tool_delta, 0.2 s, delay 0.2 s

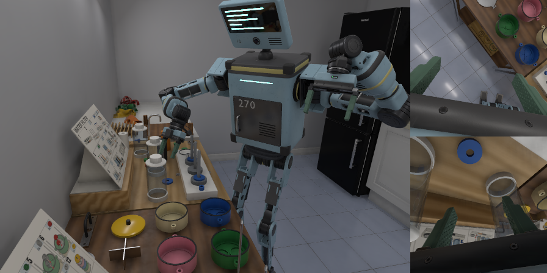R -175 501 1155, -31 86 -40, 79 0 -61, 70. L 378 198 793, -28 90 -34, -79 -1 62, 110. Base. Camera 654, 0 33 94, 100 -1 0

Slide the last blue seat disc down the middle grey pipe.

R546500577500500500500 L500500500 B500500500
